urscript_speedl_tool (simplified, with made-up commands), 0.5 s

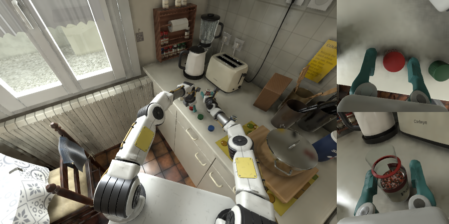R 271 654 729, 0 21 98, 100 0 0, 56. L 155 679 625, 25 96 15, 51 0 -86, 54. Camera 695, 0 76 65, 100 0 0

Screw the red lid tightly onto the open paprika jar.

right: speedl(in_tool([0.000, 0.000, 0.000, 0.00, 0.00, 0.00]), a=5)
right: rq_move(198)
left: speedl(in_tool([0.000, 0.001, 0.000, 0.00, 0.00, 0.00]), a=5)
left: rq_move(205)
